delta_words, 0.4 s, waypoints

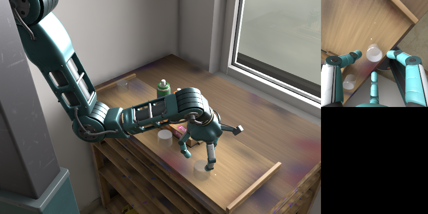R 111 679 672, 0 100 0, -71 0 -70, 70, tips 0 -44 153, 37 21 152, -37 22 152. Base. Camera 769, -1 59 81, 100 2 0

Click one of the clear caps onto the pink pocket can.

R right 1 down 45 near 1 tipaway 0 open 1t500500499i500500500m500500500 B500500500
